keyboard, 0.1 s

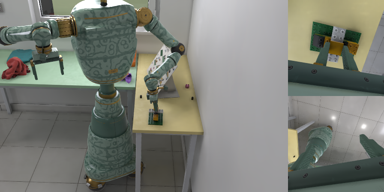R -432 706 1188, 1 100 0, -91 0 -42, 110. L 107 1148 1534, 20 98 -1, -6 0 -100, 31. Base. Camera 1233, 1 57 82, 100 -2 0

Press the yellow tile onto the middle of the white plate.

L> x31
